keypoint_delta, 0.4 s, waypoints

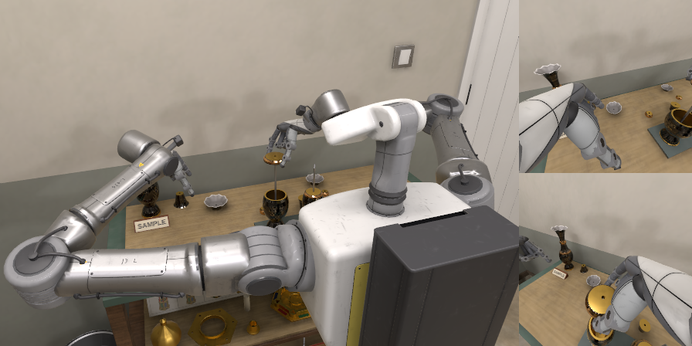R 34 523 1049, -45 86 -22, -44 0 90, 43, tips 12 9 134, 17 88 136, 7 49 67, -11 47 60. L -215 558 976, 48 86 13, 27 0 -96, 66, tips 10 5 134, 16 -107 135, 7 -47 80, -11 -43 71. Base. Camera 1593, -1 48 88, 100 3 0

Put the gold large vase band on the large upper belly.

R500558501493499514507499486t503523498i502479497m500500500r500500500 L500500500500500500500500500t500500500i500499500m500500500r500500500
